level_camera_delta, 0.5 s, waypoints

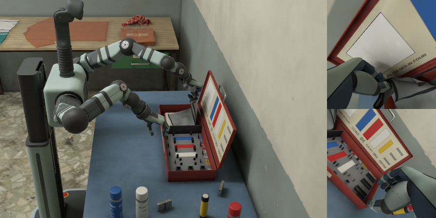R 3 922 1333, 9 100 2, 99 -9 9, 36, tips 13 15 104, 18 63 106, 3 64 105, -11 64 102. L 196 972 1735, 6 100 1, -91 5 -41, 0, tips 13 -32 105, 18 -41 105, 2 -39 105, -11 -38 102. Base. Camera 1132, 1 52 86, 100 -3 0

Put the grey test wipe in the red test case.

R500500500500500500501t500499500i500499499m500500500r500500500 L388551461513538447500t502474488i498514494m502507496r500500500 B500500500
